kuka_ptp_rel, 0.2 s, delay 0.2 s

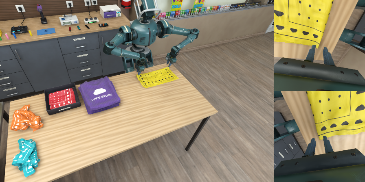R joints 101 48 -116 126 -82 75 -14, 309 -177 62, -21 0 -98, 98 -6 -21, 27. L joints 95 50 -108 126 96 -79 -14, 311 176 62, -21 0 -98, -98 -5 21, 27. Torso joints 352. Base. Camera 1424 -791 1102, -61 34 -72, 43 90 6

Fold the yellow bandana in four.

R: PTP_REL {A1 0.69, A2 -1.79, A3 0.93, A4 -3.06, A5 1.67, A6 0.56, A7 5.70}
R: GRIP(32.7)
L: PTP_REL {A1 1.95, A2 -1.44, A3 -0.40, A4 1.04, A5 0.20, A6 0.81, A7 9.59}
L: GRIP(33.7)
